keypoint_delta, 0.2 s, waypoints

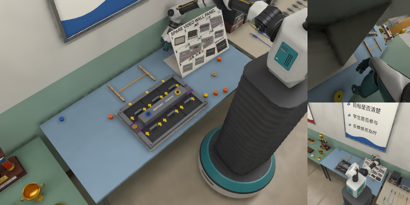R 84 1316 1356, -14 98 13, -42 6 -90, 42, tips 14 18 124, 24 75 125, 6 75 125, -10 40 66, -22 39 60. Base. Camera 1367, -1 82 57, 100 1 0

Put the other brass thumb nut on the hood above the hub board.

R504500518519502500502501498t500499500i501501500m500500500r500499499l500500500 B500500500
